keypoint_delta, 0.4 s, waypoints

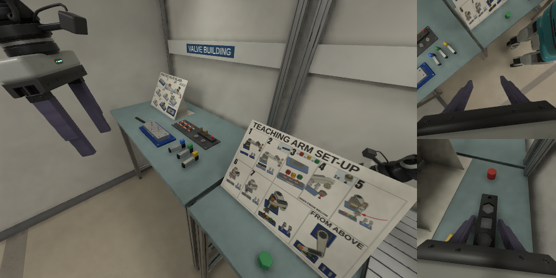R 476 507 408, -42 81 42, 70 0 71, 67. L -253 188 284, 14 99 3, 18 0 -98, 81. Base. Camera 504, 0 56 83, 100 0 0

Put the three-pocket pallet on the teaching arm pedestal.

R500498500517500517483500483 B500500500
